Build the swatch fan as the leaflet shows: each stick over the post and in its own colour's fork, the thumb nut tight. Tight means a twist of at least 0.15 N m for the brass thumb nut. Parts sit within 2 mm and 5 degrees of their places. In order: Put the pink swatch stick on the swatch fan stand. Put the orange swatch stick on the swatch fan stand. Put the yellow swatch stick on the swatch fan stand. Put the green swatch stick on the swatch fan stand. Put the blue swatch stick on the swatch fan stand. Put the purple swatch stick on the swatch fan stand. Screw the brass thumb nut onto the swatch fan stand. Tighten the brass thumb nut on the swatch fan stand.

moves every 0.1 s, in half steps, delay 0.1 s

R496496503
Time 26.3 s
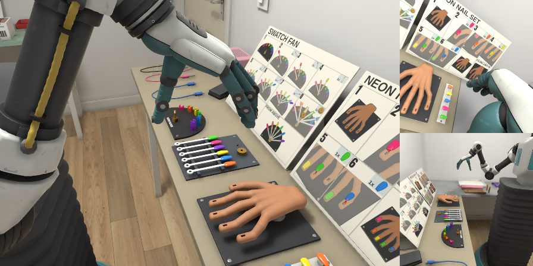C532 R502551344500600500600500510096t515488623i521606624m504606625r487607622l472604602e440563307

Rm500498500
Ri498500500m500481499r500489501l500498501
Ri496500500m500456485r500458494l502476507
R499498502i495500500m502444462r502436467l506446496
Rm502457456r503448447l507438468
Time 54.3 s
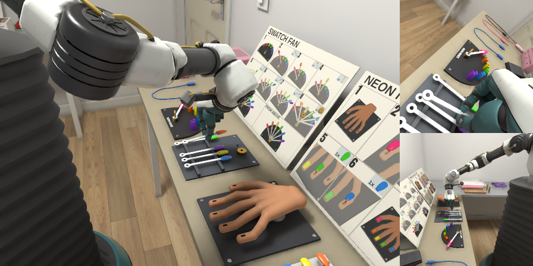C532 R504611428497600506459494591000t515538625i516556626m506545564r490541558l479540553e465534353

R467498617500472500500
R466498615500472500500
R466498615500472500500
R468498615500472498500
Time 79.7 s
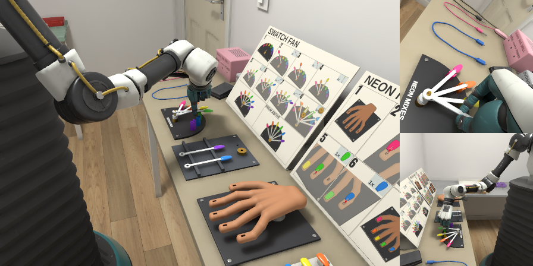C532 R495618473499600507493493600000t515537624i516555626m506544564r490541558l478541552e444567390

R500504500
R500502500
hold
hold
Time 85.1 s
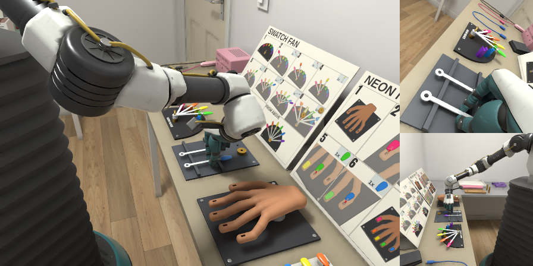C532 R507624415488599504474493596000t515537625i516556627m506543574r490540566l479539559e462539355

Rt501508497i502491496m500500497r500500497l501500497
Ri501493497
Rt501510497i501492498m500500497r500500497
Rm500500497r500500497l501500497
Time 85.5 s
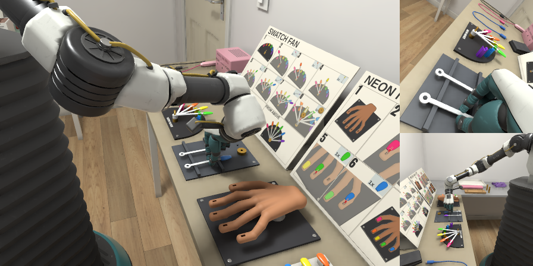C532 R507624415488599504474493596000t515537624i516555626m506543571r490540563l479539557e462539355

Rt501509498m500500497
Rt501508498m500500497r500500497
Rm500500497r500501498l500501498
R498488500
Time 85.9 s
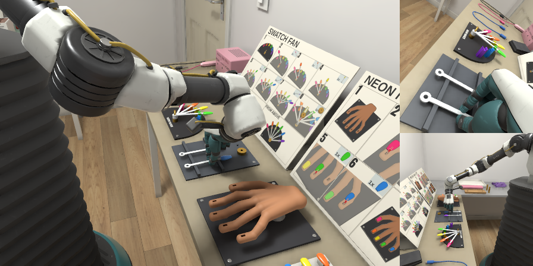C532 R507624415488599504474493596000t515538624i516555626m506543568r490540560l479539554e462539355

R498472500
R495454514500504498500m500501498r499501499l500501499
R490438535500512498500
R481440564500522500500
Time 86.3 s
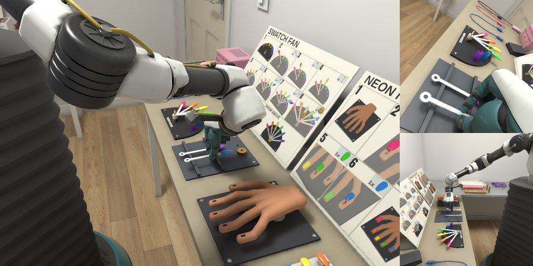C532 R507618416489599504476494597000t515538624i516555626m507544565r490541559l479541553e464535352

R472458589499532502500r500501499
R468478607500538502500
R468490613502540500500
R470496612502542500500
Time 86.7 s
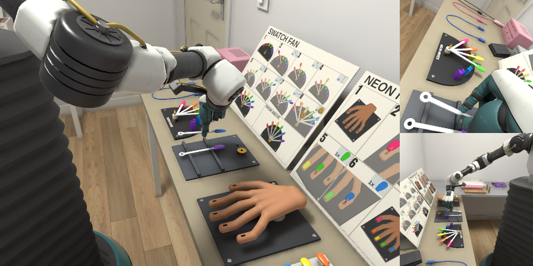C532 R502611434489599506497494600000t515538624i516555626m506544565r490542558l479541552e463533350

R470498614500542500500
R472498612500542498500
R472500604500538498500
R477506582500530498500
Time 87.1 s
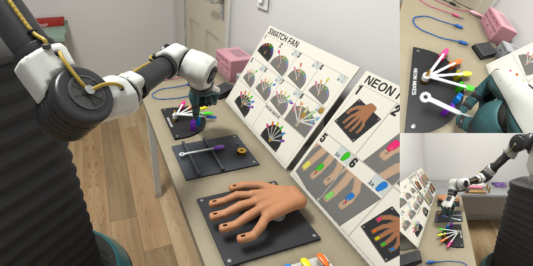C532 R497611456491599509525494597000t515538624i516555626m506544565r490542558l479541552e450556363

R485518555500520500500
R493520529498512499500
hold
R498500500500500498500
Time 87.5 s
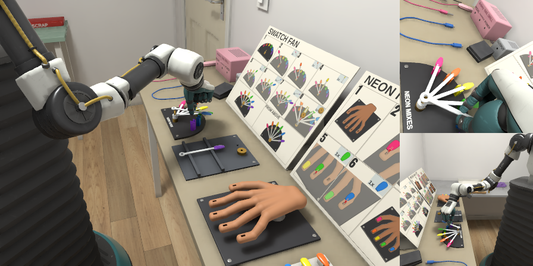C532 R495614466493599509537494593000t515538624i516555626m506544565r490542558l479541552e439568377

R498498499
hold
hold
R499500502500502500500
R501502504
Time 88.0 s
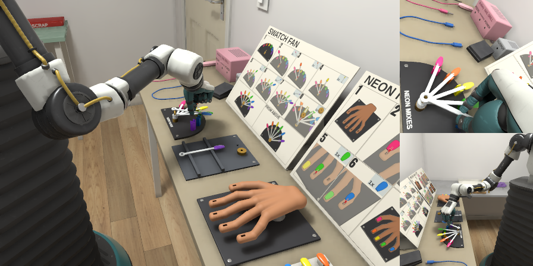C532 R494614466493599509536494593000t515538624i516555626m506544565r490542558l479541552e438568378

R501504504
R500506502
R500506502
R501504504
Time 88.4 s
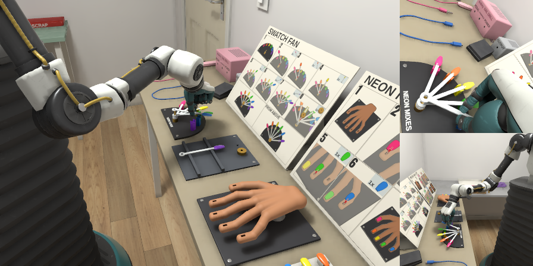C532 R495616466493599509537494593000t515538624i516555626m506544565r490542558l479541552e438569379

R499502502
R495502497
R497502497
R498502500
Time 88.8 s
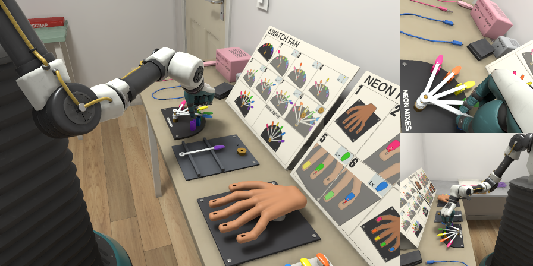C532 R495617466493599509537494593000t515538624i516555626m506544565r490542558l479541552e438569379

hold
hold
hold
R499504502
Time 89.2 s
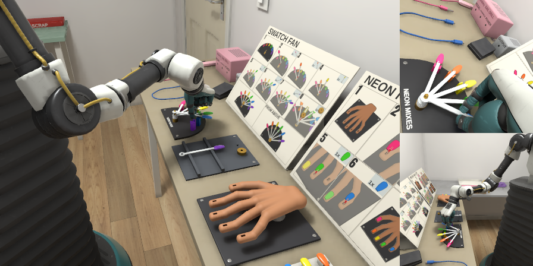C532 R495618466493599509537494593000t515538624i516555626m507544565r490542558l479541552e437569379

R499510502
R500510500
R502504500
Rt502508498
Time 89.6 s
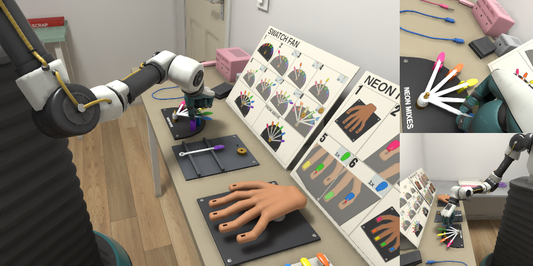C532 R495619466493599509537494593000t515537624i516555626m506544565r490542558l479541552e437569380

hold
hold
R498500500
hold
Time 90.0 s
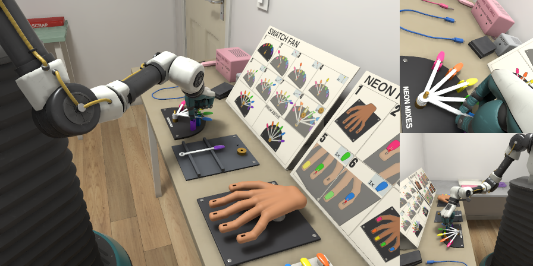C532 R495620466493599509537494593000t516537625i516555626m506544565r490542558l479541552e437569380

R494502501
hold
R492500502
Rt501507498i501493498
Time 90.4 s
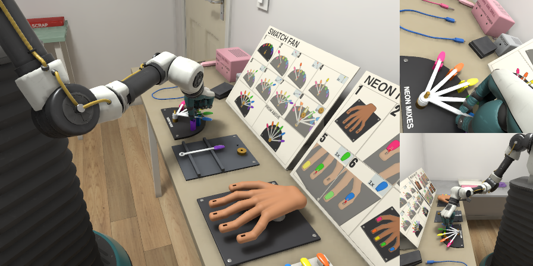C532 R495620466493599510537494593000t515537625i516555626m507544565r490542558l479541552e437569380

Rt500502499i500498499
R498498500t500499500i500501500
Rt501497500i500503500
R502494500t501495500i500505500
R502490500t500494500i499506499m500499503r500500502l500498502
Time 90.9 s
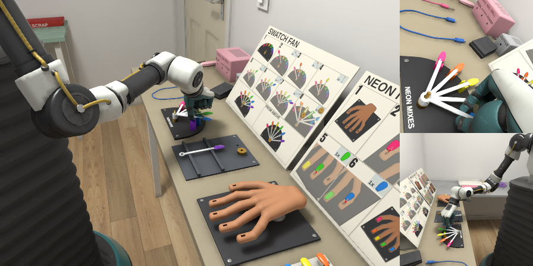C532 R495620466493599509537494593000t515535625i516557626m507544565r490542558l479541552e437569380

R500482502t500498500i499504499m500498504l501497503
R499474502m500499507r500499506l500499505
R498466499t500502500i500499500l500500504
R501462485500494500500i500499500m500501504r500499505
